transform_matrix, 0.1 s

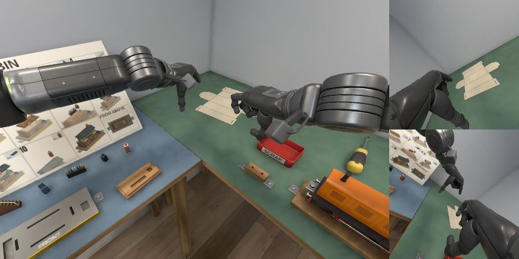R 535 -88 130, 35 16 -92, 74 55 37, 33, tips 16 14 109, 16 80 110, 6 44 74, -10 40 66, -21 39 60. L 680 57 129, 37 -17 -91, -83 39 -41, 72, tips 15 12 123, 15 -106 124, 6 -44 74, -10 -40 66, -21 -39 60. Base. Head 4 30. Camera 171 6 409, 76 6 -64, 7 -100 -1
right matrix: -0.571 0.745 0.345 0.535 0.818 0.553 0.159 -0.088 -0.073 0.373 -0.925 0.130; gripper: 0.033; thumb: 0.016 0.014 0.109; index: 0.016 0.080 0.110; middle: 0.006 0.044 0.074; ring: -0.010 0.040 0.066; little: -0.021 0.039 0.060
left matrix: -0.424 -0.827 0.368 0.680 -0.906 0.388 -0.171 0.057 -0.002 -0.406 -0.914 0.129; gripper: 0.072; thumb: 0.015 0.012 0.123; index: 0.015 -0.106 0.124; middle: 0.006 -0.044 0.074; ring: -0.010 -0.040 0.066; little: -0.021 -0.039 0.060
base: 0.000 0.000 0.000
head: 0.070 0.525

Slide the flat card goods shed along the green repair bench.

right matrix: -0.571 0.744 0.347 0.535 0.818 0.554 0.159 -0.088 -0.074 0.374 -0.925 0.130; gripper: 0.032; thumb: 0.016 0.014 0.108; little: -0.022 0.039 0.060
left matrix: -0.424 -0.827 0.369 0.680 -0.905 0.388 -0.171 0.058 -0.001 -0.406 -0.914 0.130
base: 0.048 -0.019 -0.013
head: 0.070 0.523
